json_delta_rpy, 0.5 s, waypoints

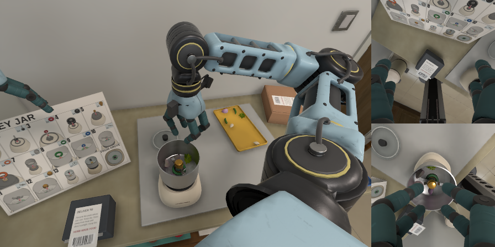R 329 -280 303, 0 -1 -100, -100 -6 0, 24, tips 18 -20 131, 19 20 131, -19 20 131, -19 -20 131. L 583 6 378, -1 0 -100, 0 -100 0, 112, tips 19 66 131, 19 -66 131, -19 -66 131, -19 66 131. Base. Head -46 46. Camera 118 -52 658, 47 -50 -72, -72 -69 1

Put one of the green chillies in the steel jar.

{"right": {"position": {"x": -6.0, "y": -7.4, "z": -0.3}, "rotation": {"roll": 0.3, "pitch": -0.4, "yaw": 0.0}, "thumb": {"thumb_x": 0.0, "thumb_y": -0.1, "thumb_z": 0.0}, "index": {"index_x": 0.0, "index_y": 0.1, "index_z": -0.1}, "middle": {"middle_x": 0.0, "middle_y": 0.4, "middle_z": -0.2}, "ring": {"ring_x": 0.0, "ring_y": 0.3, "ring_z": -0.1}}, "left": {"position": {"x": -8.2, "y": -7.1, "z": 3.2}, "rotation": {"roll": 0.3, "pitch": -0.4, "yaw": 0.0}}, "base": {"forward": -69.8, "left": -91.4, "turn_left": 7.9}}
